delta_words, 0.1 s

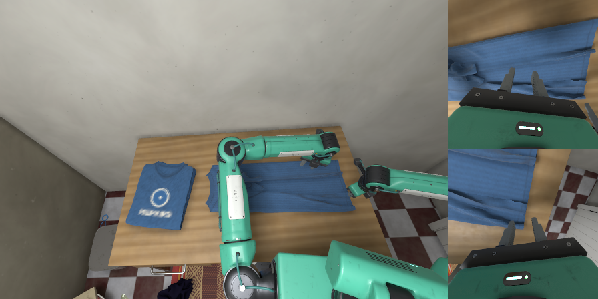R 500 943 359, 9 99 13, 93 -13 36, 37. L 314 911 486, -10 99 12, 94 13 -32, 37. Base. Camera 1049, -7 84 54, 100 8 0

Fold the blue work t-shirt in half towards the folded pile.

R down 3 near 4 tipnear 2 cw 5 tipleft 2 open 3 L right 42 down 11 away 14 tipnear 1 ccw 5 tipright 2 B500500500
